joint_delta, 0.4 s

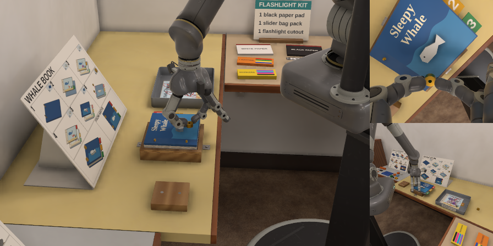R joints -81 32 -30 126 23 35 113, 307 348 93, 0 0 -100, -9 -100 0, 14, tips 0 -21 158, 30 108 170, 0 15 160, -30 104 173. Torso joints 757. Base. Camera -636 1039 804, 69 -50 -52, -59 -81 -1

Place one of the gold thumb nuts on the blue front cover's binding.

R435508493490513506584487t500504498i500500500m500494497r500504497 B500500500
